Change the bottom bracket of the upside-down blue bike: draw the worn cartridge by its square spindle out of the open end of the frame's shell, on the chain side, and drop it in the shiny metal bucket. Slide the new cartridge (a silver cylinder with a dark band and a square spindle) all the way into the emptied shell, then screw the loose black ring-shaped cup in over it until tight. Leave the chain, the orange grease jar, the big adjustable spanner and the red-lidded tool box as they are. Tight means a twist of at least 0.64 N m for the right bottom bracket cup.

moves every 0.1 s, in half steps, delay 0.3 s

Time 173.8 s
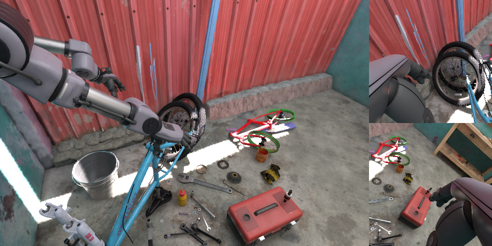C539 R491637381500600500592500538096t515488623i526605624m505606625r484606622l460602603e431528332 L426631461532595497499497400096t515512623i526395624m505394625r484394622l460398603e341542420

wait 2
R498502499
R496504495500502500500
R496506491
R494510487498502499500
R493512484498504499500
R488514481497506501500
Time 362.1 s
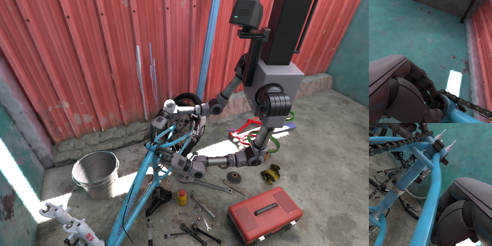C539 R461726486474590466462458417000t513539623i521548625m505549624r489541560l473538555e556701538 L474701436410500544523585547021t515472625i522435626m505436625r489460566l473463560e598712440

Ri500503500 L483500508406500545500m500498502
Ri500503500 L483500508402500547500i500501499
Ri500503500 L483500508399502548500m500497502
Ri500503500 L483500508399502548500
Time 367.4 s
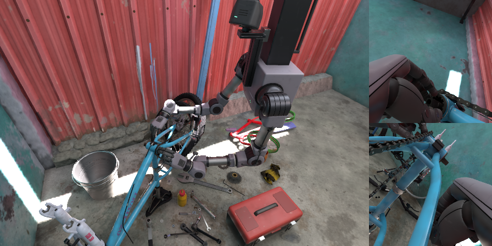C539 R461726486474590466462458417000t514539623i521549625m505549624r489541560l473538555e556701538 L475702436410500544523585547021t514471625i522435626m505436625r489460566l473463560e599712440

Ri500503500 L482500510463500517500t501499499
Ri500503500 L482500510426500536500m500499501
Ri500503500 L483498508405500546500
Ri500503500 L483500508399502548500m500498502
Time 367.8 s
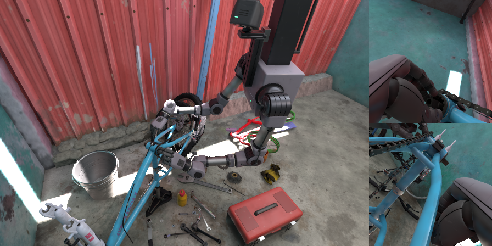C539 R461726485474590466462458417000t514539623i521549625m505549624r489541560l473538555e556700538 L474701436410500544521588543021t515471625i522435626m505436624r489460566l473463560e596712438

Ri500503500 L482500510400502546500
Ri500503500 L482500510400500546500m500497502
Ri500503500 L482500510400500546500
Ri500503500 L483500508400500546500t500498500m500496503
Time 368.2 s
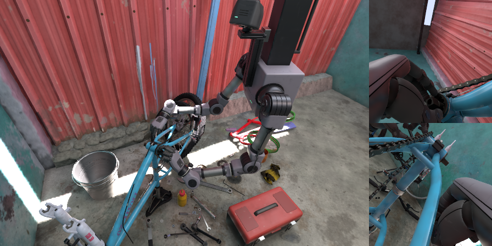C539 R461726485474590466462458418000t514539623i521549625m505549624r489541560l473538555e556700538 L474701436410499544492599485021t515472624i522435625m505437624r489460566l473463560e588711425

Ri500503500 L481500507402500547500t500498500
Ri500503500 L481500507401500549500
Ri500503500 L481500507399498548500m500495503
Ri500503500 L481500507399498548500t500498500
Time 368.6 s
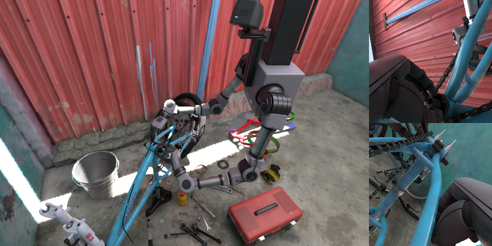C539 R461726485474590466462458418000t514539623i521549625m505549624r489541560l473538555e556700538 L474701437410500545460546421021t515472624i522435625m505437624r489460566l473463560e582706407

Ri500503500 L481500507401500549500i500499500
Ri500503500 L480500506403500550500t500497500m500494504
Ri500503500 L480498506403498550500
Ri500503500 L481498507400498550500
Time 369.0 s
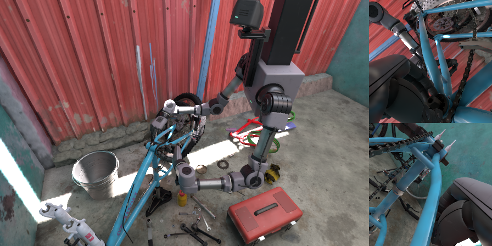C539 R461726486474590466462458418000t514539623i521549625m505549624r489541560l473538555e556700538 L474702437411500545458466416021t515472624i522436625m505437624r489460566l473463560e583702397

Ri500503500 L480496506401500549500m500493504
Ri500503500 L480496506404500548500
Ri500503500 L481496507403500550500t500496499m500492504
Ri500503500 L481496507406498547500m500492505
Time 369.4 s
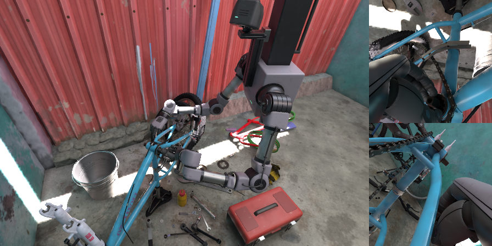C539 R461726485474590466462458418000t514539623i521549625m505549624r489541560l473538555e556700538 L474702437410500545479412458021t515472625i522435625m505437624r489460566l473463560e585700394

Ri500503500 L481494507438498532500m500491505
Ri500503500 L483494508475498513500
Ri500502500
Ri500502500 L481496507i500501500m500491505
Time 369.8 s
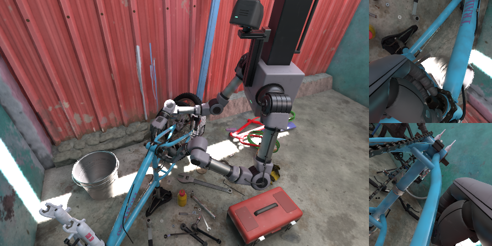C539 R461726486474590466462458418000t514539623i521549625m505549624r489541560l473538555e556700538 L474702437410501545515407532021t515472625i522435625m505437624r489460566l473463560e592706402

Ri500502500 Lm500490505
L492496502
L501496498503500502500
L502498497518500495500m500490504
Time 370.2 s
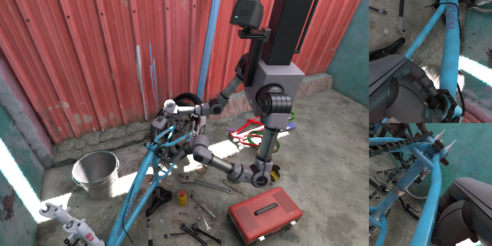C539 R461726486474590466462458418000t514539623i521549625m505549624r489541560l473538555e556700538 L474702437410501544517409538020t515471624i522435625m505437625r489460566l473463560e592706403

L499500497534500484500t500502500
L497500501558500472500m500499500
L500500500581500461500m500507497
L501500498593500454500m500508496
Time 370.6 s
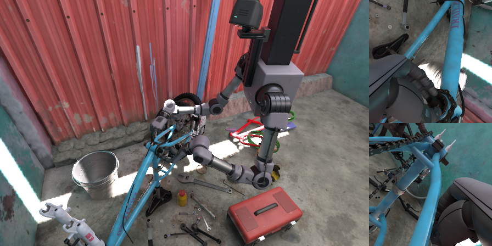C539 R461726486474590466462458417000t514539623i521549625m505549624r489541560l473538555e556701538 L474701436410500544512404525022t515469624i522435625m505427629r489460566l473463560e592704399

L501500498593500454500m500506497
L501500498591500456500
Ri500503500 L501500498591500456500
Ri500503500 L500500500591500456500
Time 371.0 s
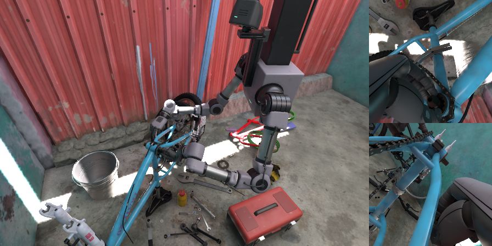C539 R461726486474590466462458417000t514539623i521549625m505549624r489541560l473538555e556701538 L474701436410500544484406469021t515470624i522436625m505432627r489460566l473463560e588700393

Ri500503500 L500500500594500455500
Ri500503500 L502502501594500455500
Ri500503500 L502502501591500456500
Ri500503500 L502502501593500454500
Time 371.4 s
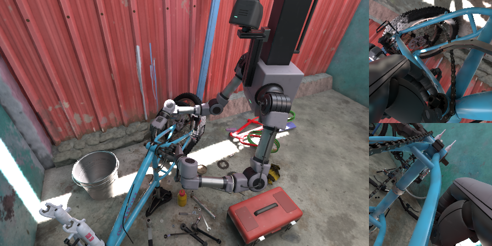C539 R460726486474590466462458417000t514539623i521549625m505549624r489541560l473538555e556701538 L474701436410501544458468415020t515471624i522436625m505435625r489460566l473463560e584702396

Ri500503500 L502502501594498455500
Ri500503500 L501502503593498454500
Ri500503500 L502502504591498456500
Ri500502500 L502502501593498454500
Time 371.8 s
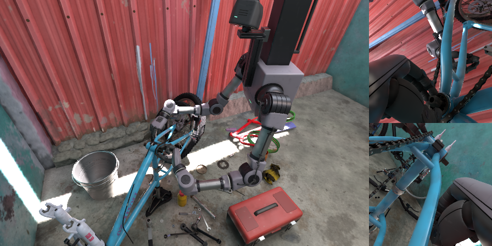C539 R460726486474590466462458417000t514539623i521549625m505549624r489541560l473538555e556701538 L474701436411501545458535416020t515471624i522436625m505435625r489460566l473463560e583705404

Ri500502500 L502502501593498454500
L502500504591498456500
L502500504593498454500
L502500501593498454500
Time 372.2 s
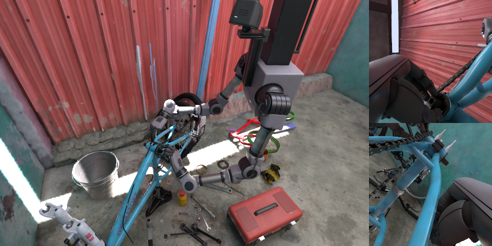C539 R461726486474590466462458417000t514539623i521549625m505549624r489541560l473538555e556701538 L474701436410501545486595471020t515471624i522436625m505435625r489460566l473463560e588710421

L503500502589498457500
L503500502558498472500
hold
L497498501
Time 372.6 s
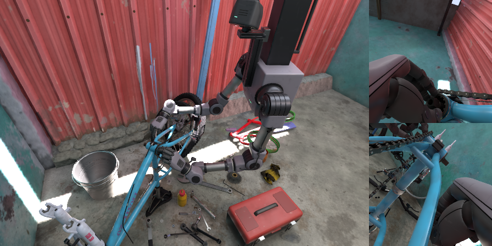C539 R461726486474590466462458417000t514539623i521549625m505549624r489541560l473538555e556701538 L474702436411500545519590538021t515471624i522436625m505435625r489460566l473463560e597712437

L491498504
Ri500503500 L487498506
Ri500503500 L482500510494500501500i500499500
Ri500503500 L480500509463500517500
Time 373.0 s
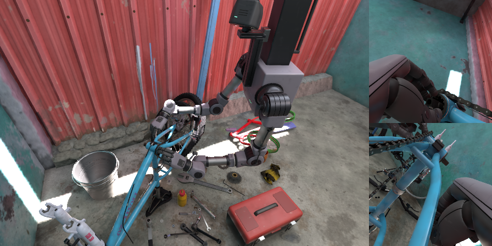C539 R461726486474590466462458417000t513539623i521548625m505549624r489541560l473538555e556701538 L474701436410500544523585547021t515471624i522436625m505436625r489460566l473463560e598712440

Ri500503500 L480498509423500537500t500500501
Ri500503500 L480498509403500545500
Ri500503500 L482500510403502545500i500499501
Ri500503500 L482500510402502547500t500499500m500498501
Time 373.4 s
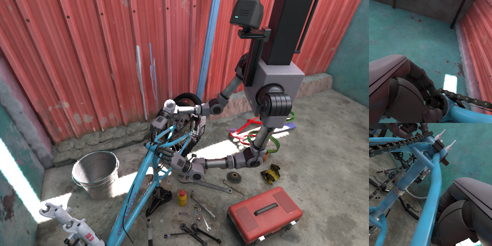C539 R461726486474590466462458417000t514539623i521549625m505549624r489541560l473538555e556700538 L474701436410499544509597521021t515472624i522436624m505436625r489460566l473463560e593712434

Ri500503500 L482500510399500548500i500498502
Ri500503500 L480500509400500546500
Ri500503500 L480500509400500546500
Ri500503500 L480500509399500548500m500498501
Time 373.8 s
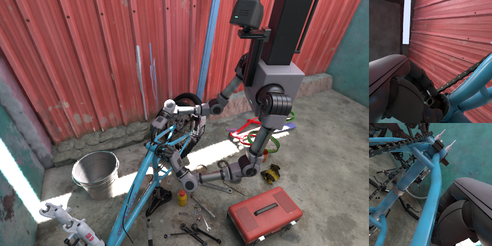C539 R461726485474590466462458418000t513539623i521548625m505549624r489541560l473538555e556700538 L474701437410499544475583451021t515472625i522436625m505436625r489460566l473463560e584709418

Ri500503500 L480500509399498548500t500499499
Ri500503500 L479500508399498548500i500497501
Ri500503500 L479498508401498549500
Ri500503500 L479498508403498550500
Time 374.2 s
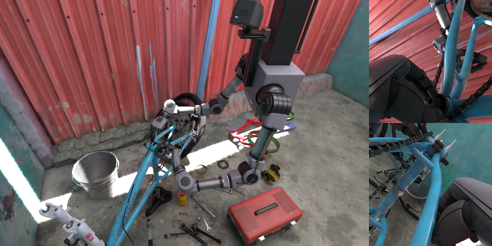C539 R461726485474590466462458418000t514539623i521549625m505549624r489541560l473538555e556700538 L474702437411500545456517412021t515472625i522436625m505435625r489460566l473463560e582705404

Ri500503500 L479498508400498550500t500498500i500496501
Ri500503500 L479496508403498550500
Ri500503500 L479496508403500550500i500495502m500498502
Ri500503500 L479496508404500551500t500497500m500497502
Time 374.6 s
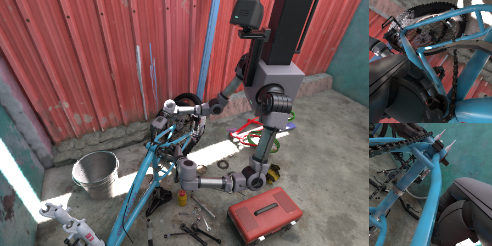C539 R461726485474590466462458418000t514539623i521549625m505549624r489541560l473538555e556700538 L474702437411501545464439430021t515472624i522437625m505436625r489460566l473463560e584701395

Ri500503500 L480494509404500551500i501494502
Ri500503500 L480494509404500551500t500496499m500496502
Ri500503500 L480494509408500549500i501493502
Ri500503500 L480494509439498533500t500496499m500496502
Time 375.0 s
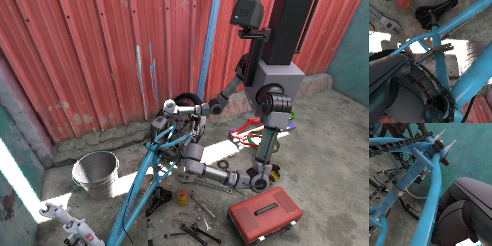C539 R461726485474590466462458418000t514539623i521549625m505549624r489541560l473538555e556700538 L474702437411501545495400493021t515473625i522437625m505437625r489460566l473463560e587702395

Ri500503500 Li501493501
Ri500503500 L479494508497500505500i501493501m500496502
Ri500503500 Lt501496499i501493501
Ri500503500 L481494507i501493502m500496502
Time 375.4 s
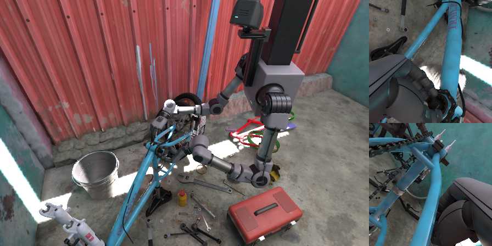C539 R461726486474590466462458418000t514539623i521549625m505549624r489541560l473538555e556700538 L474702437410502544516409537021t515472624i522436625m505436625r489460566l473463560e592706403

Ri500503500 L491496504i501493502m500496502
Ri500503500 L499496497m500496502
Ri500503500 L502496497515500495500i500499500
Ri500502500 L501498498536500485500t500498500i500504499
Ri500502500 L499500497560500472500t500502501i500505499
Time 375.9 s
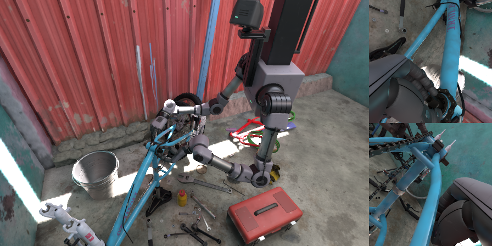C539 R461726486474591466462458417000t514539623i521549625m505549624r489541560l473538555e556701538 L474702437410501544517409537023t515471624i522430627m505435625r489460566l473463560e593706402

Ri500502500 L498500499581500461500i500504499m500500501
L500500500589500457500m500502499
Ri500503500 L501500498591502456500t500501500m500503499
Ri500503500 L501500498595502454500m500504498
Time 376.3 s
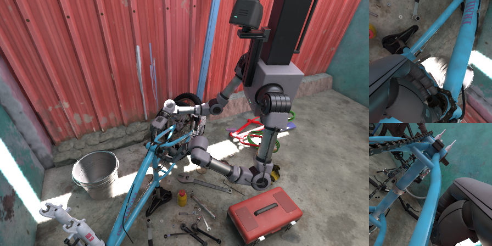C539 R461726486474590466462458417000t514539623i521549625m505549624r489541560l473538555e556701538 L474701437410500544501400504022t515469624i522434626m505432627r489460566l473463560e588701394

Ri500503500 L501500498593500454500
Ri500503500 L500500500593498454500
Ri500503500 L500502500594500455500
Ri500503500 L500502500594500455500
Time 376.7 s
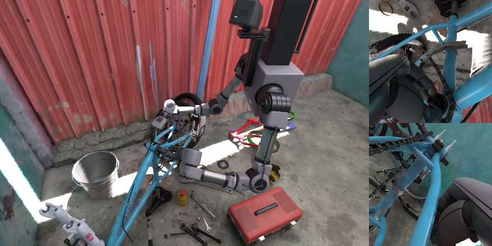C539 R461726486474590466462458417000t514539623i521549625m505549624r489541560l473538555e556701538 L474701436410501544469426440021t515471624i522435625m505435626r489460566l473463560e585700393

Ri500503500 L502502501591498456500m500499500
Ri500503500 L502502501593498454500
Ri500503500 L502502501594500455500
Ri500503500 L501502503594498455500
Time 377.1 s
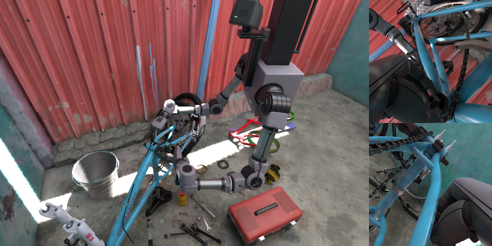C539 R460726486474590466462458417000t514539623i521549625m505549624r489541560l473538555e556701538 L474701436411501545455496411020t515471624i522435625m505436625r489460566l473463560e583704401

Ri500502500 L501502503593498454500
L503502502590498455500
L503502502591498456500
L501500503593498454500
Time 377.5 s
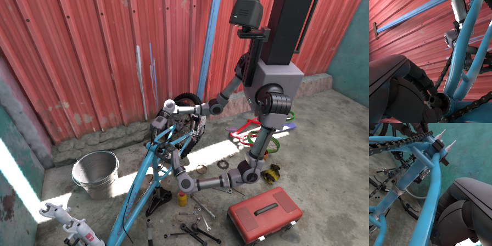C539 R460726486474590466462458417000t514539623i521549625m505549624r489541560l473538555e556701538 L474701436410500544468569435021t515471624i522435625m505435625r489460566l473463560e584708414

Ri500503500 L501502503593500454500
Ri500503500 L503500502593498454500
Ri500503500 L503500502591498456500
Ri500503500 L503500502559498471500
